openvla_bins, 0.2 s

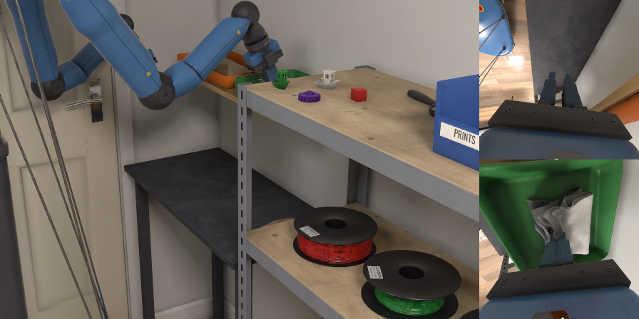R 100 -210 1915, 38 76 53, 78 -57 26, 5. L -277 -224 2194, 42 89 19, 82 -46 34, 17. Base. Camera 899, 0 -93 -36

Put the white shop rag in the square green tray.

125 129 126 128 128 128 86 128 128 128 128 128 128 46 128 128 128
